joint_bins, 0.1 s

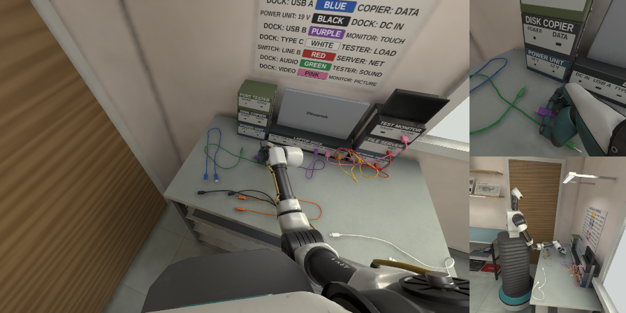R joints 21 2 76 17 -53 22, 592 -180 811, 14 48 -87, 96 -29 -1, 4, tips 18 32 107, 18 59 109, 7 44 64, -10 41 57, -22 41 51. Torso joints 396. Base. Head -6 51. Camera 73 -11 1492, 62 -7 -78, -11 -99 0

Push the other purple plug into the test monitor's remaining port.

127 128 131 125 127 132 0 128 128 128 128 128 128 128 128 128 128 128 128 128 128 128 128 128 128 128 128 128
